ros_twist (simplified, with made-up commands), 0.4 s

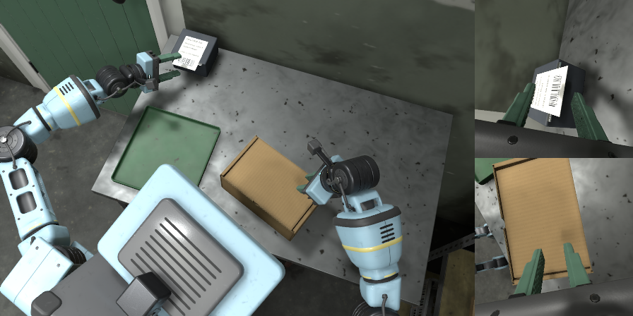R 584 -109 178, 0 40 -91, 100 -6 -2, 28. L 715 420 97, 87 -33 -36, -42 -11 -90, 50. Base. Camera 209 -174 1161, 31 23 -92, 57 -82 -1

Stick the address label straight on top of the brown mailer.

right_twist: {linear: {x: 0.000, y: 0.000, z: 0.000}, angular: {x: 0.00, y: 0.00, z: 0.00}}
right_gripper: {position: 0.028}
left_twist: {linear: {x: 0.038, y: -0.014, z: -0.015}, angular: {x: 0.00, y: 0.00, z: 0.00}}
left_gripper: {position: 0.050}
cmd_vel: {linear: {x: 0.000, y: 0.000}, angular: {z: 0.000}}
